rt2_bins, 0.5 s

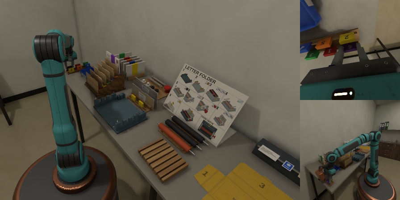R 387 607 43, 2 24 -97, -100 8 0, 39. Camera -162 -809 802, 58 56 -59, 72 -69 6

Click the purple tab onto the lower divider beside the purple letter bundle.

0 128 128 148 128 128 128 187
